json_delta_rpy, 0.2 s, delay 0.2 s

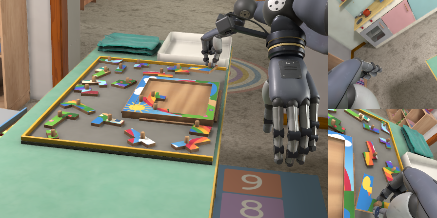R 206 -490 87, 1 2 -100, 61 -79 0, 2, tips 15 33 125, 16 56 126, 7 44 70, -10 41 63, -21 39 57. L 359 430 231, 0 0 -100, -17 -99 0, 96, tips 15 12 123, 21 -106 124, 4 -106 125, -13 -107 122, -28 -104 102. Base. Camera 707 1186 595, -19 -91 -37, -98 19 5

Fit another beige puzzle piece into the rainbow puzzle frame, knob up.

{"right": {"position": {"x": 3.5, "y": 4.4, "z": 0.2}, "rotation": {"roll": 0.4, "pitch": -0.2, "yaw": 8.4}, "grip": 0.00}}
